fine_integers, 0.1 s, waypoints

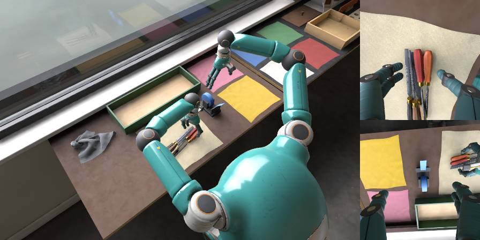R 543 -274 250, 0 0 -100, 0 100 0, 126, tips 0 -75 146, 12 74 147, -12 74 147. L 494 -60 46, -1 -1 -100, -99 -11 1, 69, tips 0 44 145, 12 -43 146, -12 -43 147. Base. Camera -69 425 1119, 49 -35 -80, -61 -79 -2
54318,-27393,25037,3,31403,-8,12610,0,-7488,14559,1151,7362,14675,-1152,7362,14675,49404,-5956,4582,23265,-20831,10,6937,0,4388,14519,1151,-4258,14647,-1152,-4260,14665,0,0,0

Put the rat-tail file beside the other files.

54319,-27392,25035,2,31404,-7,12610,0,-7487,14559,1151,7360,14675,-1152,7360,14675,49445,-6083,4608,23423,-20788,-15,7548,0,4588,14518,1151,-4458,14647,-1152,-4460,14665,29,2,0
